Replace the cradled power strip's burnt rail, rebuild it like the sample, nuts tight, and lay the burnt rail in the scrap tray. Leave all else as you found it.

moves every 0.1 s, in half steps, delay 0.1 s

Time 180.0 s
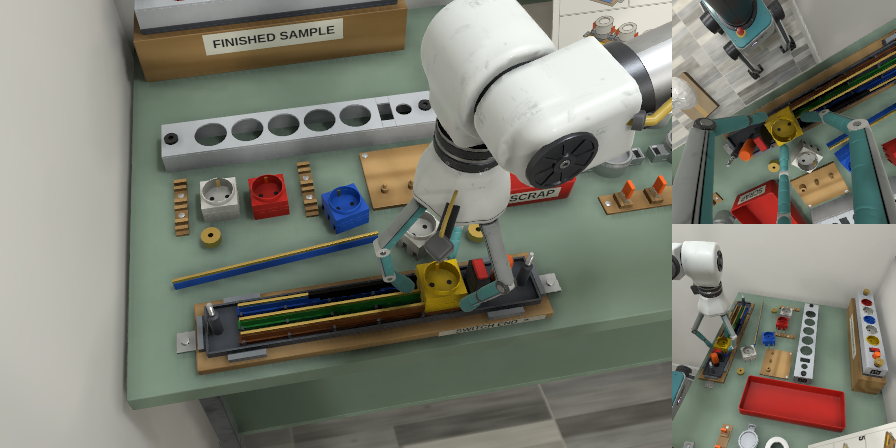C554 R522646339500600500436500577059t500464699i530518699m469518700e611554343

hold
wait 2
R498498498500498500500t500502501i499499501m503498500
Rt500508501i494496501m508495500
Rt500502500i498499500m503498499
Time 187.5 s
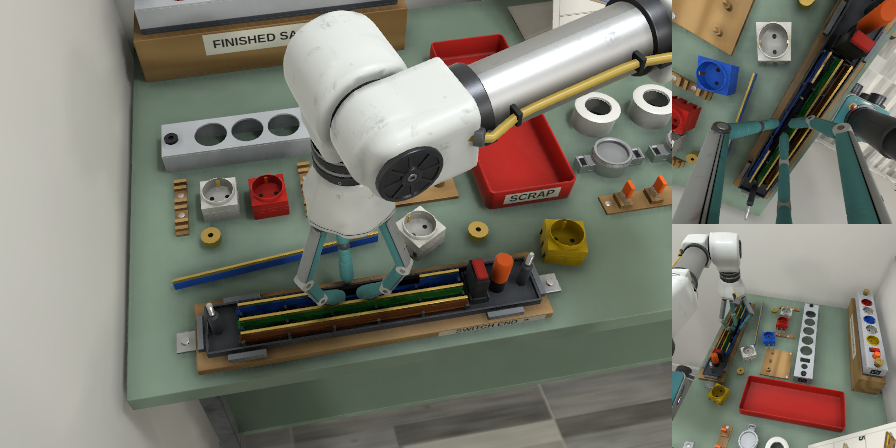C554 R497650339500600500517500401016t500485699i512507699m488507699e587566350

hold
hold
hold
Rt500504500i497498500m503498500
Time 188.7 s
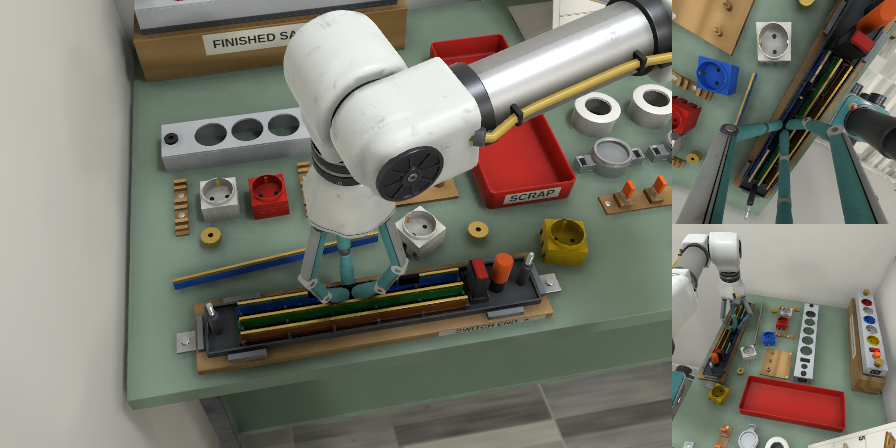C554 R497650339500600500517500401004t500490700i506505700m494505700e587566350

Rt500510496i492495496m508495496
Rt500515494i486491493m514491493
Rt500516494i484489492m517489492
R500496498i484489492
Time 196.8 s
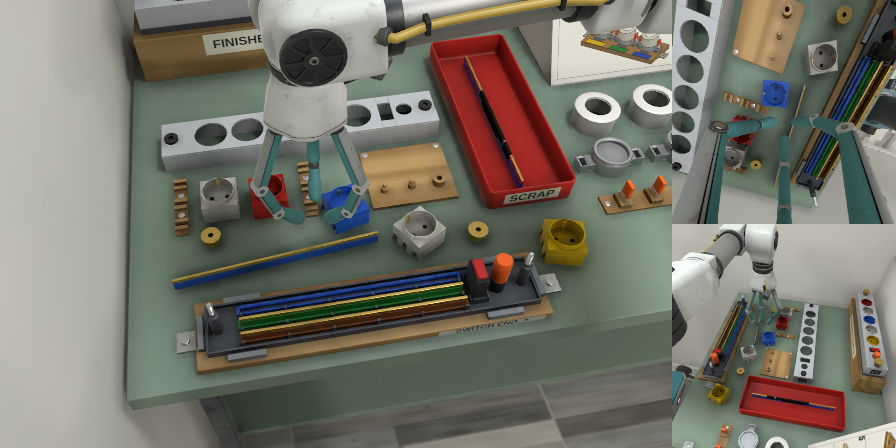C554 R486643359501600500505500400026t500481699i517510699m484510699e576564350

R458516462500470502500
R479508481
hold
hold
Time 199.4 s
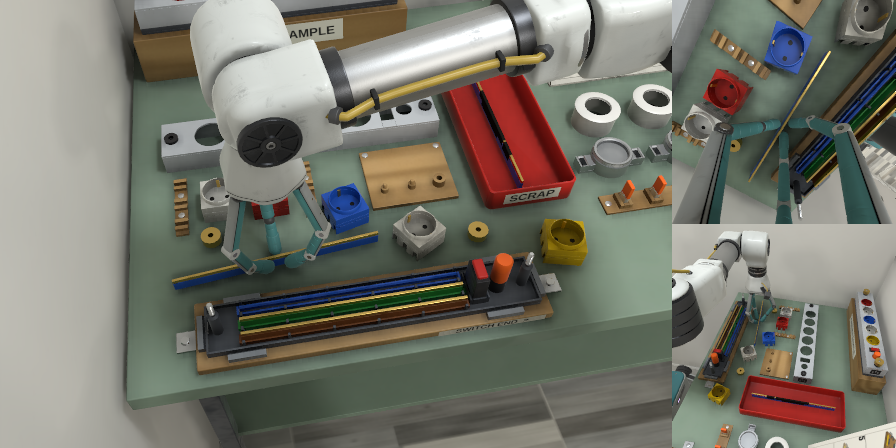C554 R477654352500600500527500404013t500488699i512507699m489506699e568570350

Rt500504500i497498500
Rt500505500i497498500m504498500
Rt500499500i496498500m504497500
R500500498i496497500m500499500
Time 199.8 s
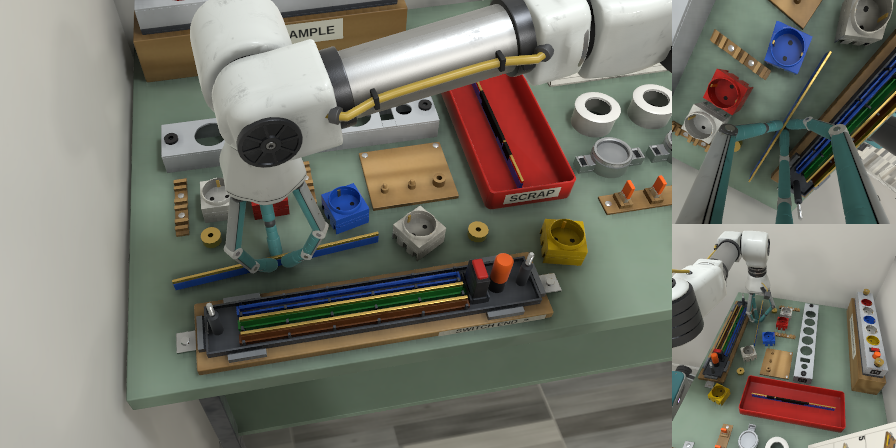C554 R477654352500600500527500404005t500491700i508505700m493505700e568570350

Ri496497500
Ri496497500
Rt500504498i497497498m505497498
Rt500510496i491494495m512493495
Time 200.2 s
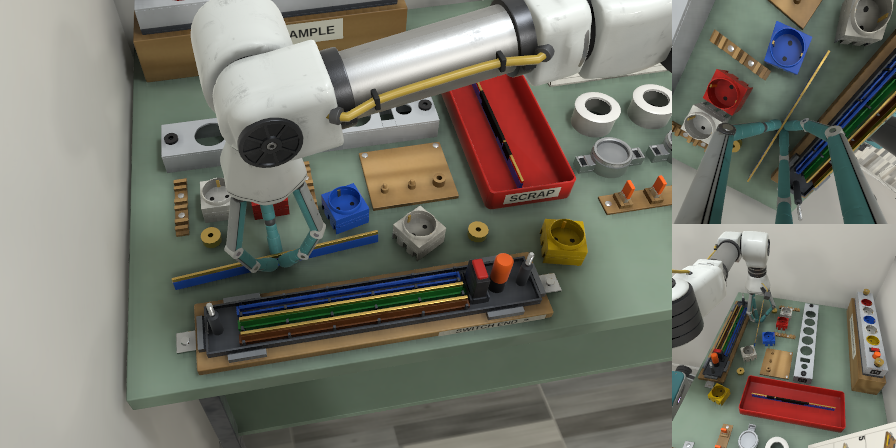C554 R477654352500600500527500404004t500489699i505503700m493504699e568570350

Rt500514495i485491492m518490492
R498490498t500514495i484490492m517490492
R498476498
R498462498
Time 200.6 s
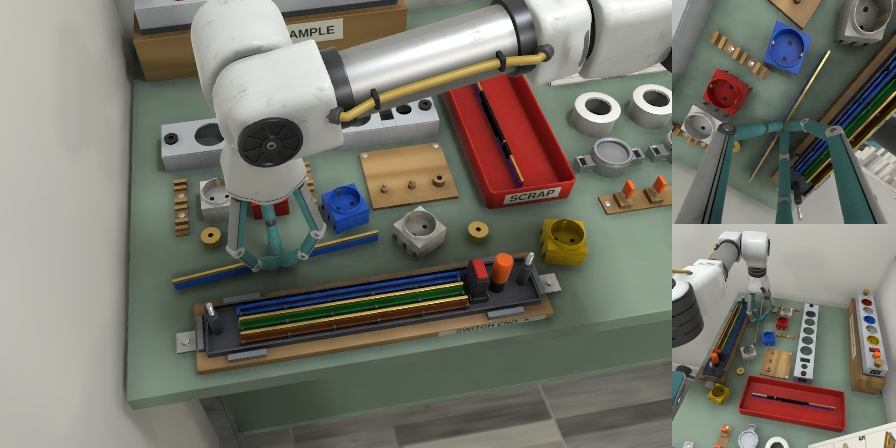C554 R477653352500600500527500404000t500492698i504503699m496503699e568570350

R498450496e500472496
R509434489500502500500e510460495
R531416476500504500500
R560426459500508500500
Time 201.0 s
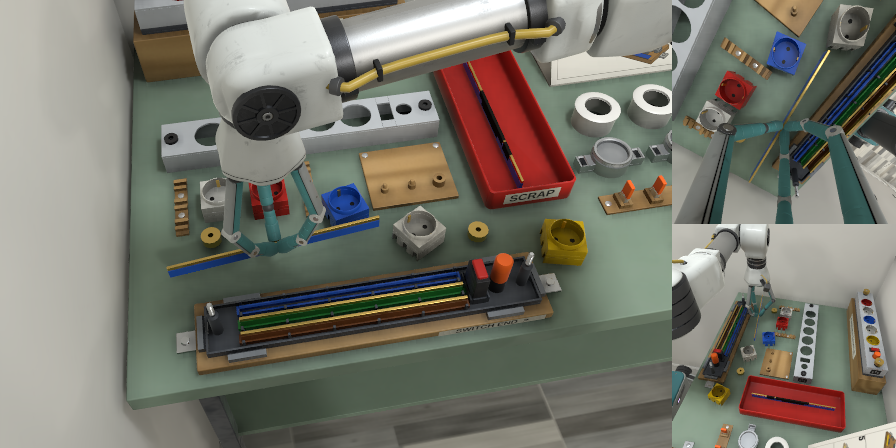C554 R478645351500600500526500403000t500492698i504503699m496503699e569566349

R585458441500512500500
R595494439500512498500
R585514443498512498500e576496500
R562514459498508498500e556500499
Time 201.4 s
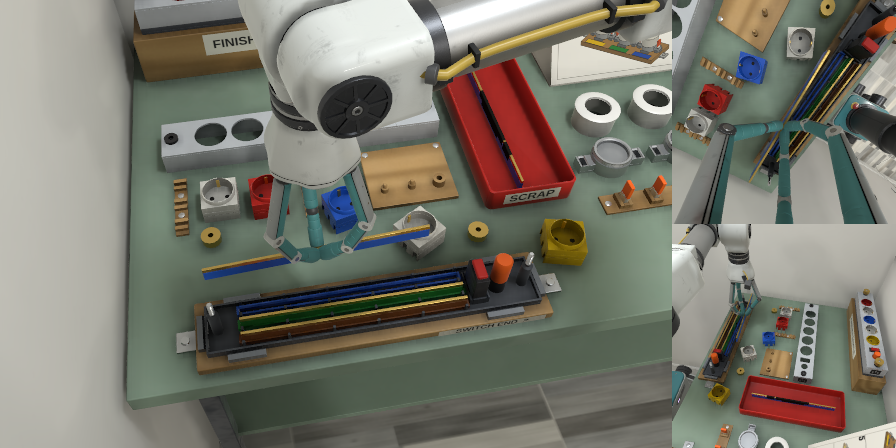C554 R491638342499600501520501402000t500492698i504503699m496503699e581561349

R533508474
hold
hold
hold
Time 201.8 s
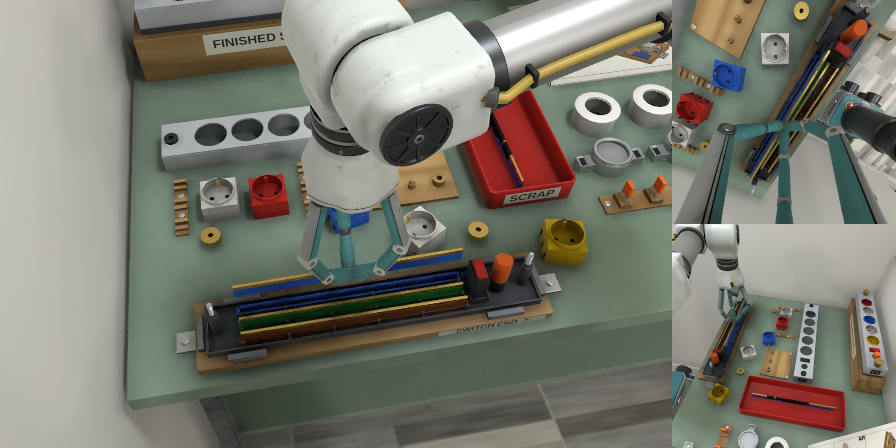C554 R498640338500600500517500402000t500492698i504503699m496503699e588560349

hold
R500514498500502500500
R500530498500504500500
R500542498
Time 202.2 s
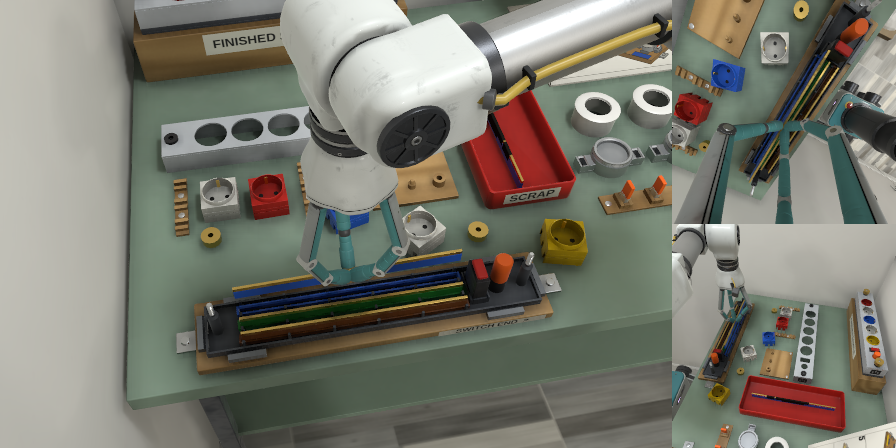C554 R498642338500600500516500401000t500492698i504503699m496503699e588562350

R498542498
R498536496
R498526498502500500500
R498514498
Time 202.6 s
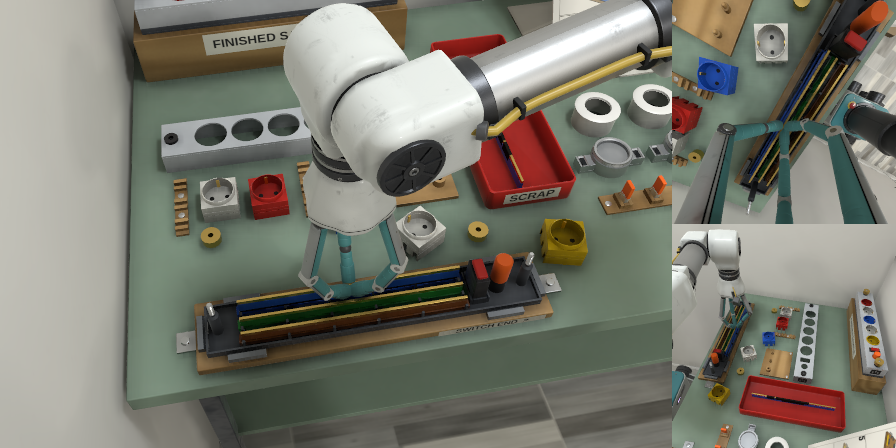C554 R497649338500600500516500401000t500492698i504503699m496503699e588565350

hold
hold
hold
Rt500506498i492495497m508495497
Rt500501500i500500501m500500501
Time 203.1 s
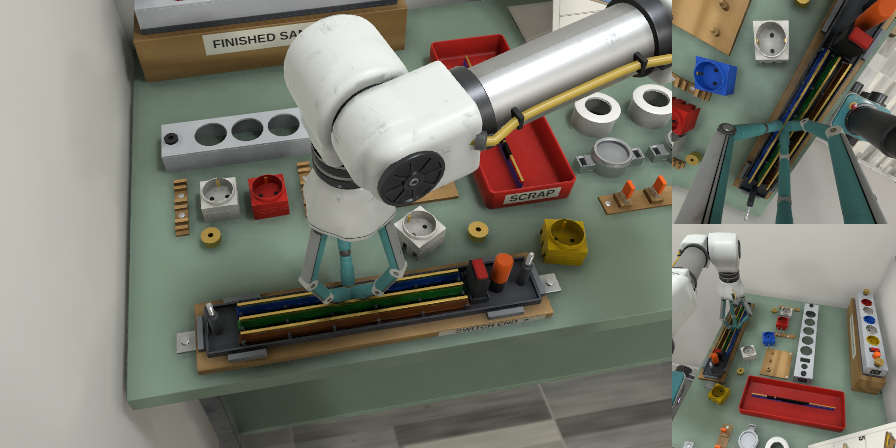C554 R497650338500600500516500401000t500492698i504503699m496503699e587566350

Rt500499500i501500500m499500500
Rt500498500i501500500m499500500
Rt500498499i502501499m498501499
R500498498
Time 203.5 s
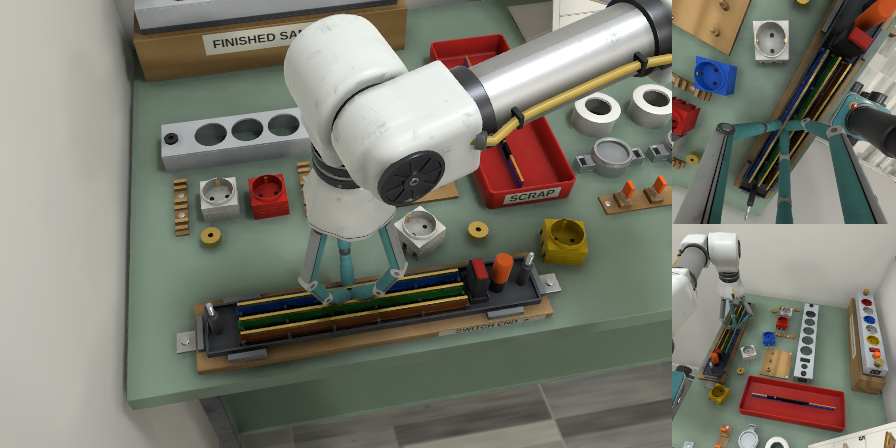C554 R497650338500600500516500401004t500489699i506504699m494505699e587566350

R500496498t500499500
R500492498t500501500
R498478496t500502500
R502464498500504500500t500501500i502501500m498501500
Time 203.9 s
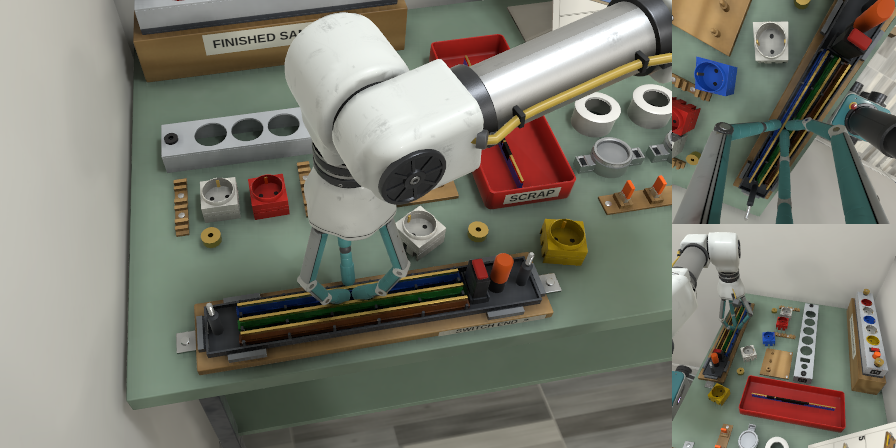C554 R498649338500600500516500401006t500489698i507505699m493505699e588566350

R516458503500526500500t500499501i503501501e526476495
R539462510500554500500m497501501e546472492
R565466519500586500500m498500501e571470486
R585466523500612500500i501500500e593474481
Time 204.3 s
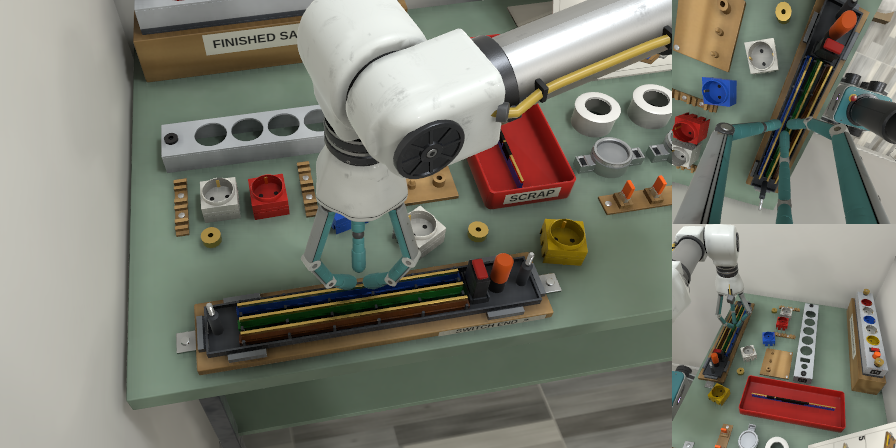C554 R501643340500600500497500400010t500488699i510506700m490506699e591562349

R598464527500628500500t500499500e601476475
R602464527500634500500e602476469
R602464527500636500500e602474463
R600464527500636500500
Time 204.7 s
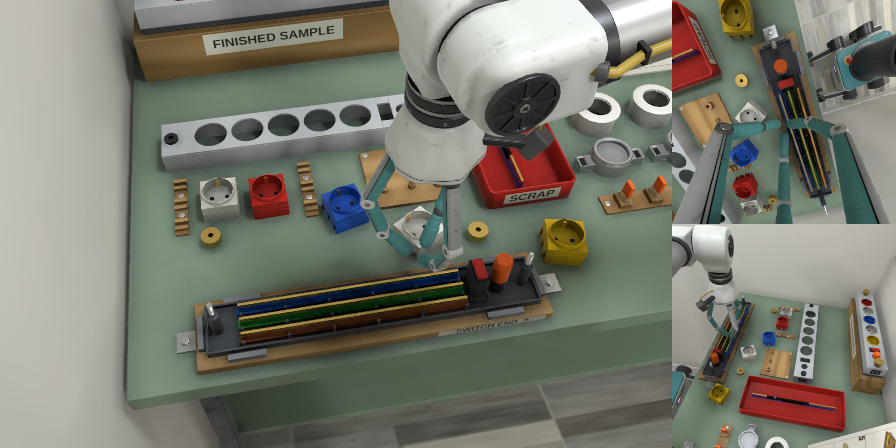C554 R520637345499600500424500436012t500488699i510506700m489506700e612556344

R600468527500638498500
R600474527498638498500e596490453
R600492527500636498500e590498453
R600510527500636500500e590510451
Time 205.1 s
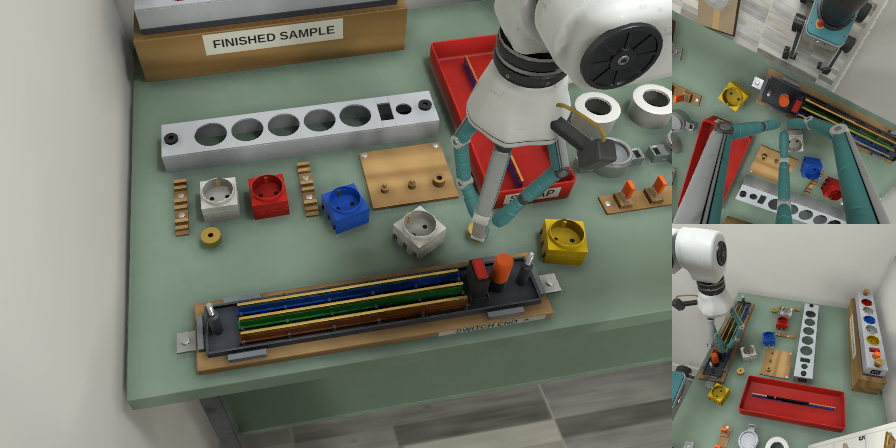C554 R535633350500600500400500501012t500488699i510506700m489506700e624554338

R600526527500636500500
R598532529500634500500
R587528523500618498500
R569522516500594498500
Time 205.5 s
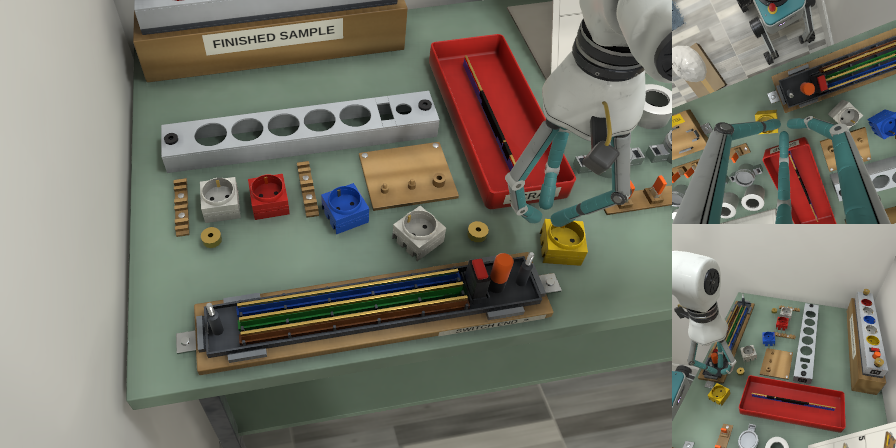C554 R552637355499600500430500572012t500488699i510506700m489506700e639557330

R543514510500560498500e533514476
Re515502487
hold
R498496498502502500500
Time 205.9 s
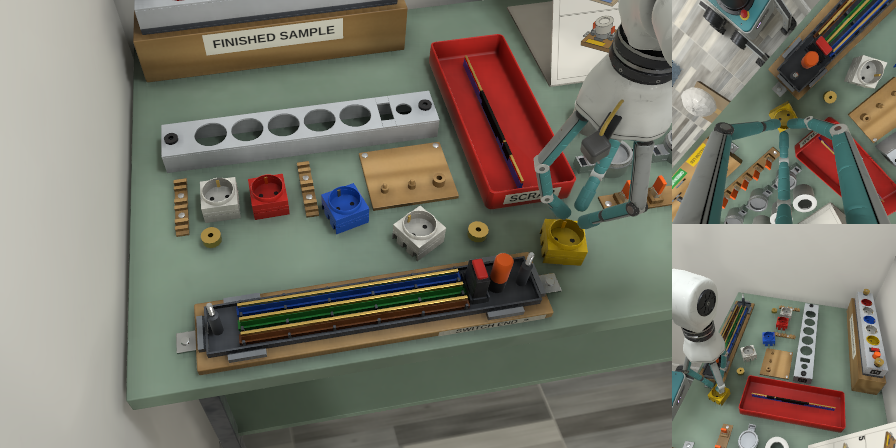C554 R560640357500600500459500591012t500488699i510506700m489506700e645560326

hold
hold
R498506498t500494500i506503500m495503500
R498514498t500489500i510506500m490506500
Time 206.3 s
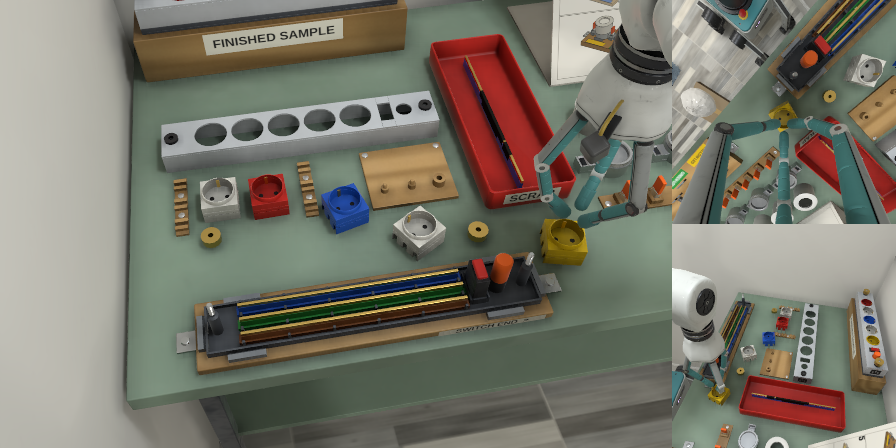C554 R560640357500600500459500591014t500486699i512507700m489507700e646559325

R498520496t500484500i514508500m486508500
R498522496t500483500i515509500m485509500
R498522496i511506500m489506500
R500522498
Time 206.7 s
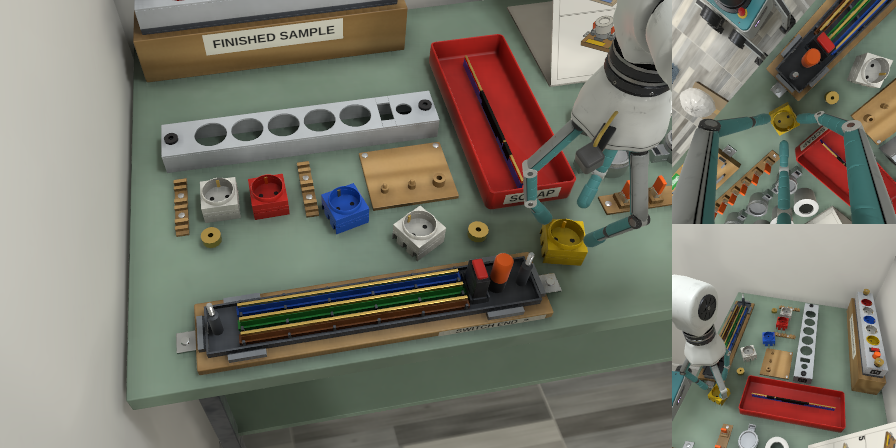C554 R560643357500600500459500591051t500467699i527516700m473516700e645561326

R500528498i502501500
R500534498
R498534498
R498528498
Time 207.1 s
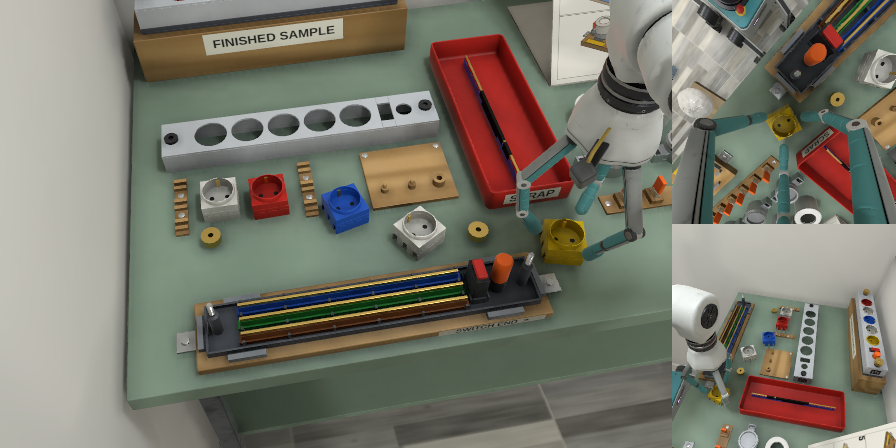C554 R560649357500600500459500591058t500464699i531518700m469518700e645563326

R498516498
hold
hold
hold
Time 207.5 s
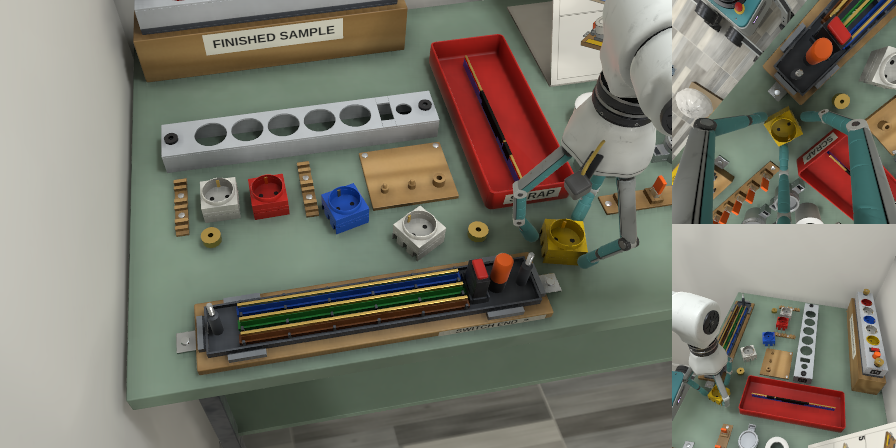C554 R560652357500600500459500591058t500464699i531518700m469518700e645565327

Rt500502500i497499500m503499500
R498498498500498500500t500508500i495497500m505497500
Rt500510500
R498496498500500500500t500505500i495497500m504497500
R500488498t500498500i495497500m500499500
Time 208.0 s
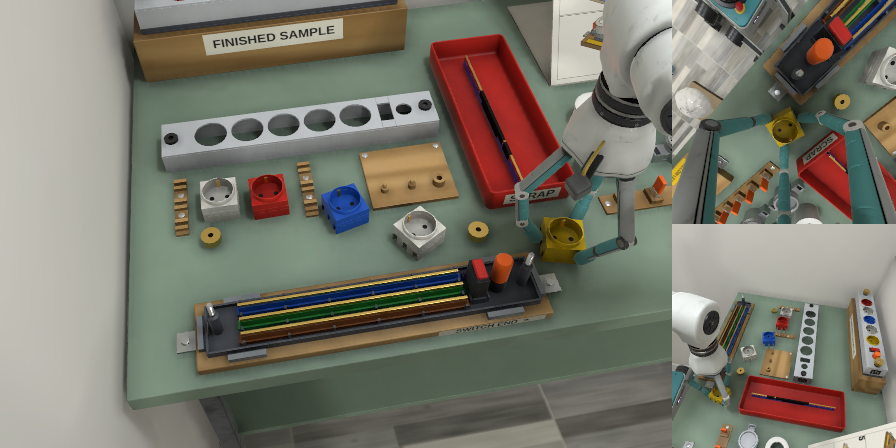C554 R560652357500600500458500591048t500471700i526515700m472517700e645565327

R496470496t500505499i493496498m509493498
R477410489500496500500t500513497i486492496m517490495e490460497
R455356478500492500500t500520495i482490494m523487493e474430501
R428356464500486500500t500518495e451424515
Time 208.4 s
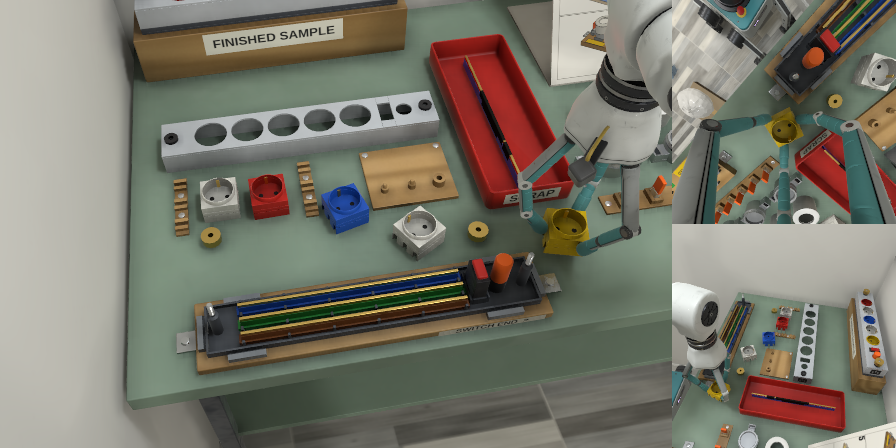C554 R557640356500600500457500590044t500472699i523513699m474517700e644559327

R407398453500482498500i482490494m521485493e435434527
R395452450500480498500t500515496m521483493e418454540
R391486448500478500500e414468543
R391506446500478500500e412478543
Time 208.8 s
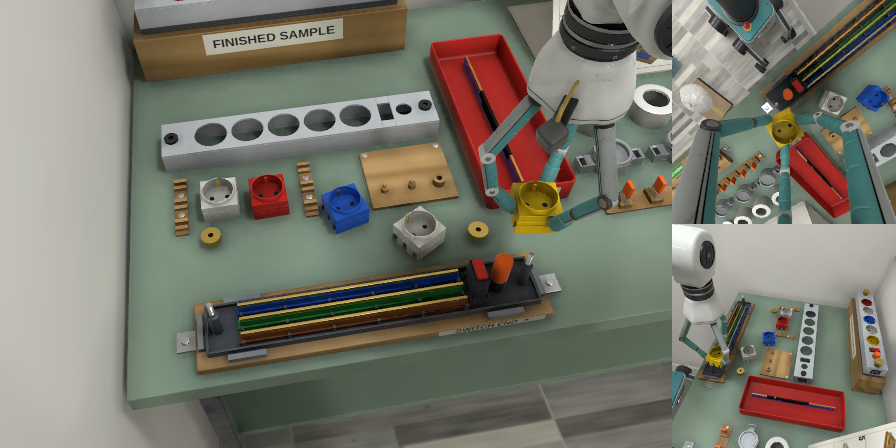C554 R543628349500600501448500586043t500473699i522513699m474517700e634550331

R395516448498478500500e406484541
R407522455498480500500
R424528462498484502500
R453522474
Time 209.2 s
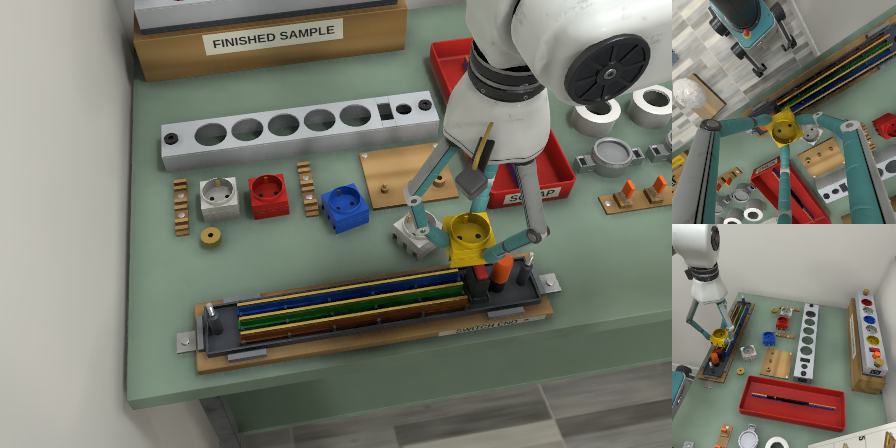C554 R526631341501600500438501579043t500473699i522513699m474517700e617546338

R477512487500496502500i482491494m520483492
hold
hold
hold
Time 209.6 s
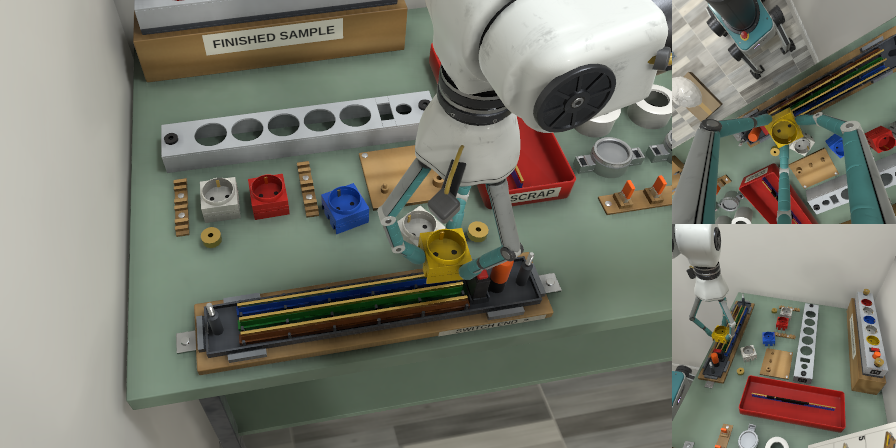C554 R521633339500600500436500577043t500473699i521513699m473516699e612547341

R500520496500496500500
R500542494500494500500
R500560494i484491495m520484493
R498562494
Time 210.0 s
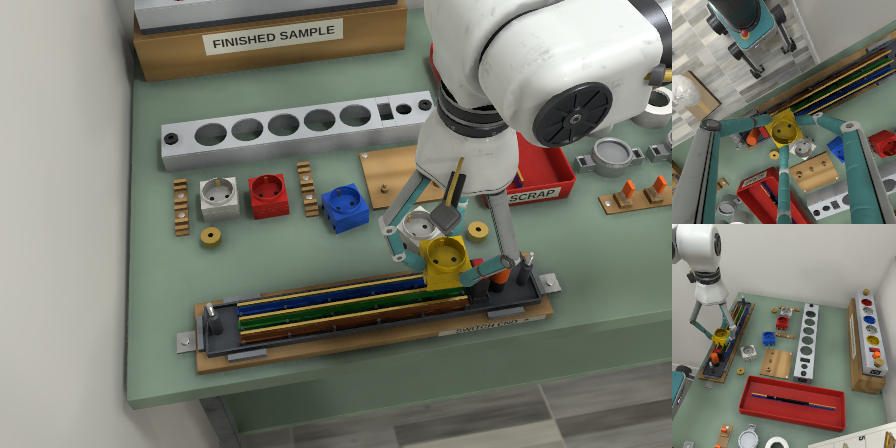C554 R522639339500600500434500575043t500473699i521513699m473516699e612550342

R498552496
R498536496
R498518498
hold
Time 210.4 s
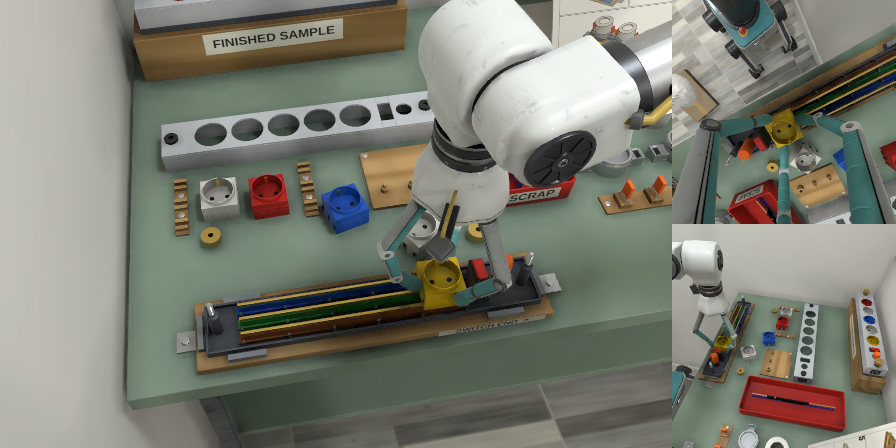C554 R522646338500600500434500575043t500473699i521513699m473516699e611554344

hold
hold
R500500498500498500500t500508498i492495498m511492497
Rt500501500i500500501m500500501
Rt500499500i501500500m499500500
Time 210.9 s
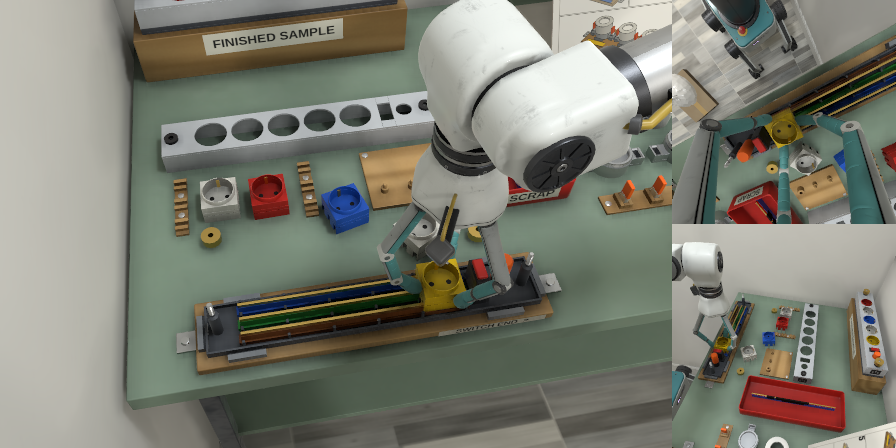C554 R522647338500600500434500575044t500472699i521513699m473516699e611555344

Rt500499500i501501500m499501500
R498500498500502500500t500498499i501501499m499500499
R498498498500504500500t500498500i502501500m498501500
R498496498502502500500t500494500i507503500m496502500
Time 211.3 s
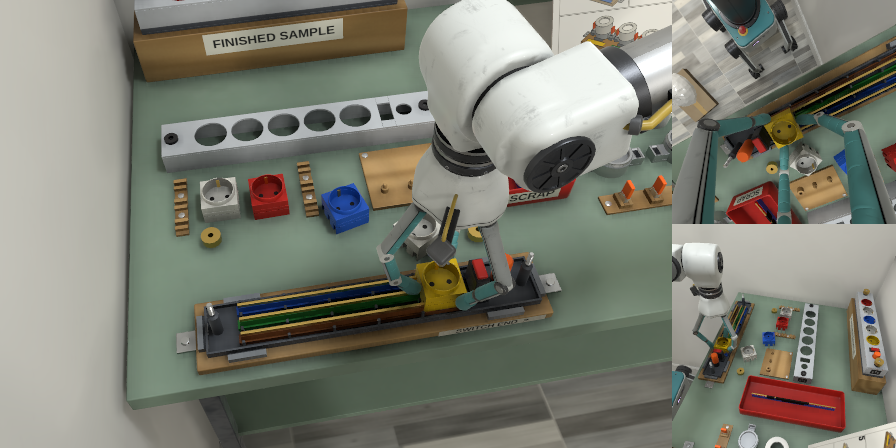C554 R522647338500600500434500575049t500469698i524515699m470518699e611555344

R498492496t500495501
R498480496m499500500e506486496
R498468498500498500500i502501501m501499500e504478492
R498460498e506480492
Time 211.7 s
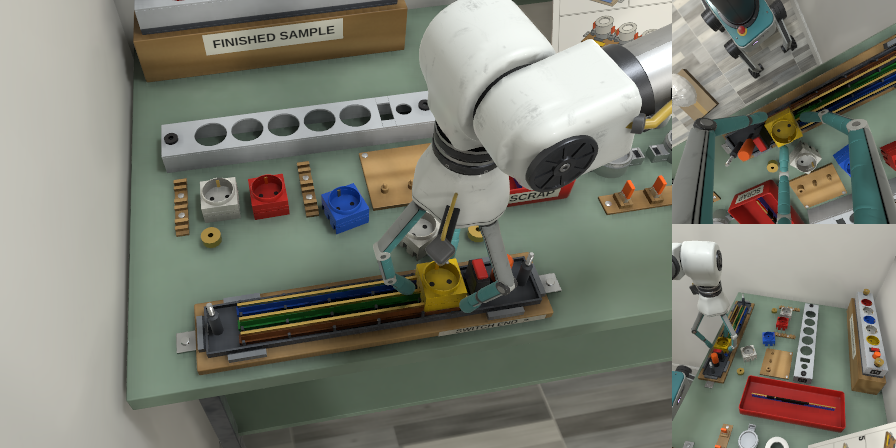C554 R522645338500600500434500575059t500464699i530517699m468519699e611554343

R498456500e510484491
R497452520500486500500e508484492
R492450544500470500500e504492496
R486468575500448498500e496508504
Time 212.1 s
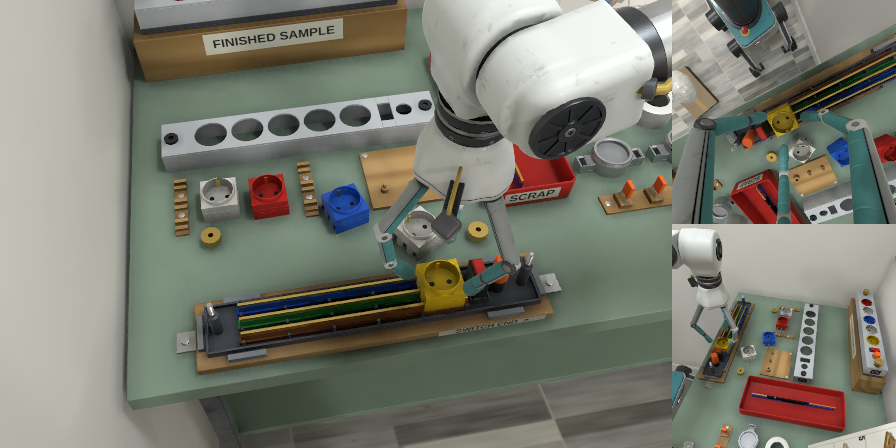C554 R521637342500600500429500570059t500464699i531518700m469518700e612550342

R483498593500436498500e487528515
R483540595500436498500e481546521
R486566581500446500500e483554521
R491556549502466500500
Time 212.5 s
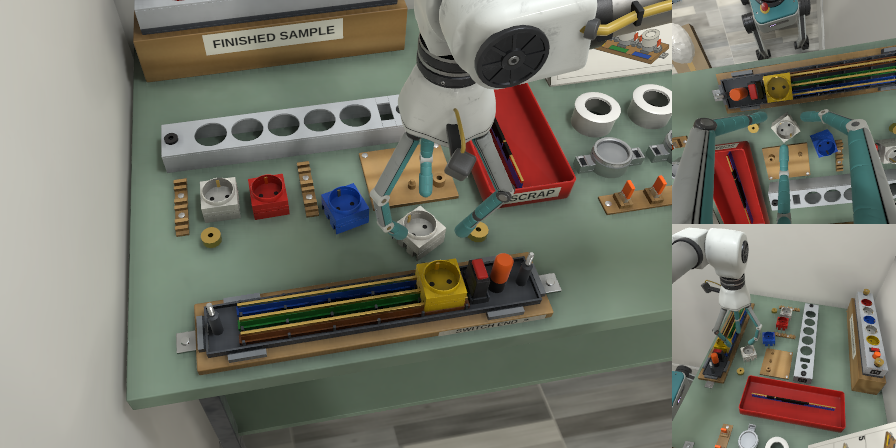C554 R519639356500600499410501544059t500464699i531518700m469518700e609553344

R495530522
R498508504502494500500
hold
hold
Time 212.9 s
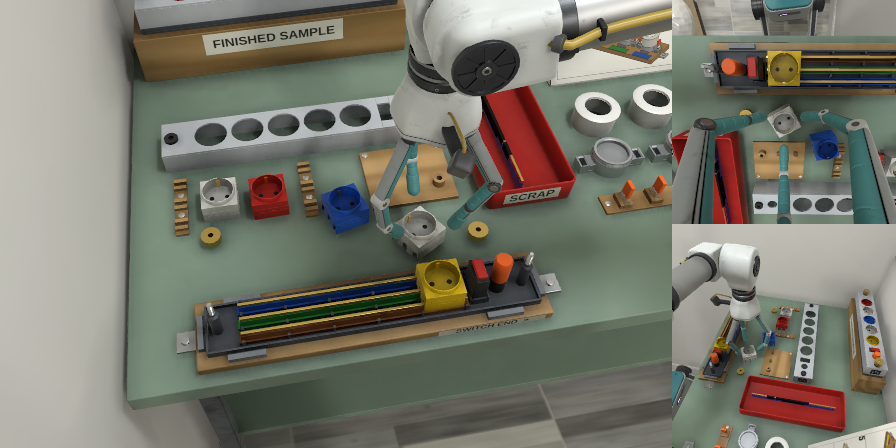C554 R518645360500600500406500534059t500464699i531518700m469518700e607558346

hold
R498518498
R498534498
R498540498500502500500
R498530498
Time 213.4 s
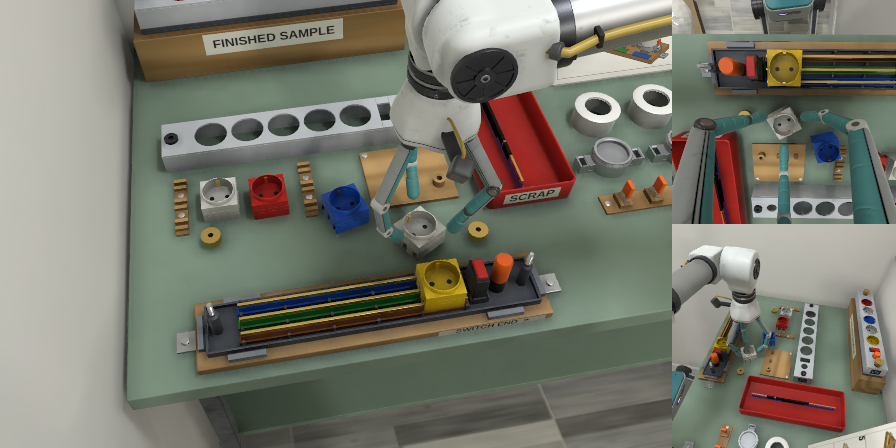C554 R518649360500600500406501534059t500464699i531518700m469518700e607561346

R498518496
hold
hold
R500498498
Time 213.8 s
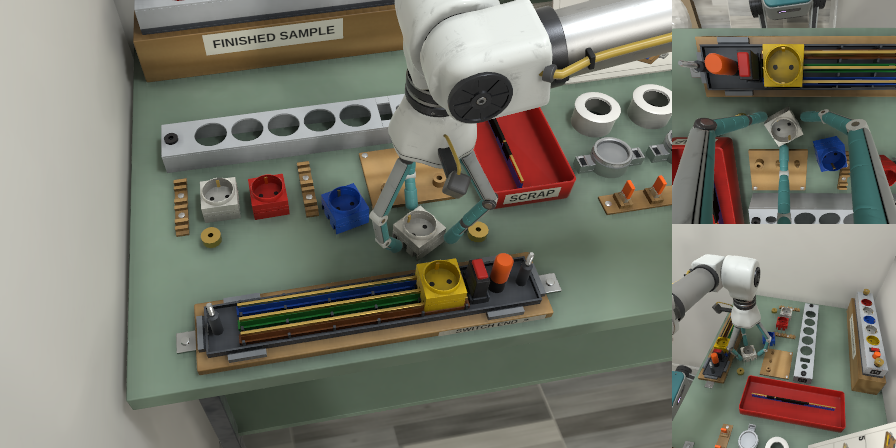C554 R518652360500600500406500535059t500464699i531518700m469518700e607562347

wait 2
R498498498500498500500t500505500i495497500m505497500
Rt500511500m509494500
Rt500505500i495497500m504497500
R500496498t500499500i495497500m500499500
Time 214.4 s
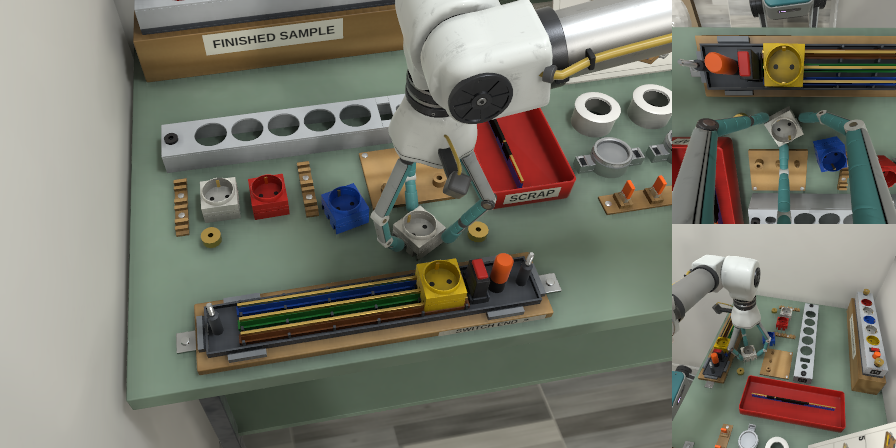C554 R518652360500600500406500534049t500470700i526515700m473516700e607562347

R500490498502502500500t500505499i492495498m508494498
R498472494502504500500t500513497i485491495m517490495
R489420473500516500500t500519495i481489493m523487493e497456490
R479370447500532500500e493426482
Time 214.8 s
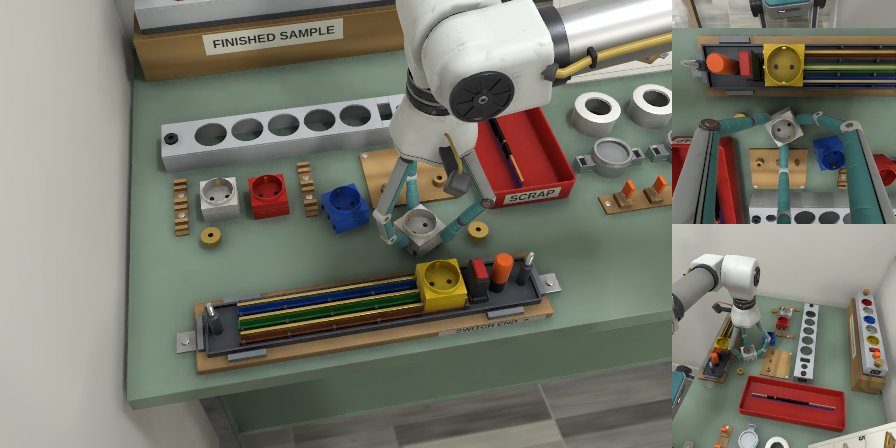C554 R518650360500600500407500536044t500471699i522513699m474516699e607560346

R467362414500552500500m521486493e487412477
R462392392500566500500m521485493e475422479
R464468392500566500500e464456492
R469530412498556498500e464484502
